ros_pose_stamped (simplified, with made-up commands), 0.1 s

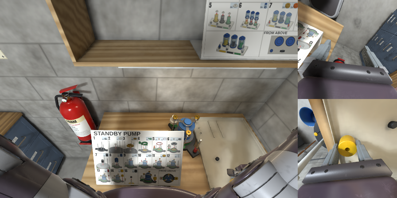R 201 -424 44, 1 0 -100, 100 8 1, 51. L 136 386 178, 0 -1 -100, -30 95 -1, 94. Base. Camera 23 0 774, 72 1 -69, 1 -100 0
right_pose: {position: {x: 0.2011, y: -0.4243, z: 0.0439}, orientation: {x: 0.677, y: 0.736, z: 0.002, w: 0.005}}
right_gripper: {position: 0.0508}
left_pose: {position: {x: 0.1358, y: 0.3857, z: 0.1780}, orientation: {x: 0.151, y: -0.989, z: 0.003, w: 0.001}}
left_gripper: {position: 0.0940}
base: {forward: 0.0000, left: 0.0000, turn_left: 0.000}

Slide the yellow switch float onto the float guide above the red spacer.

right_pose: {position: {x: 0.2100, y: -0.4149, z: 0.0662}, orientation: {x: 0.677, y: 0.736, z: 0.001, w: 0.005}}
right_gripper: {position: 0.0409}
left_pose: {position: {x: 0.1357, y: 0.3858, z: 0.1781}, orientation: {x: 0.151, y: -0.989, z: 0.004, w: 0.001}}
base: {forward: -0.0001, left: 0.0001, turn_left: 0.000}
